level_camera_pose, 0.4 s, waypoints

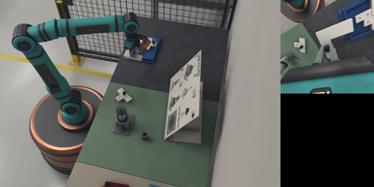R -87 1261 1250, 0 100 0, 46 0 89, 17. Base. Camera 2285, -3 80 60, 100 4 0
R478815563500600500546500589017 B500500500

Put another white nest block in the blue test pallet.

R485836598500600500539500592001
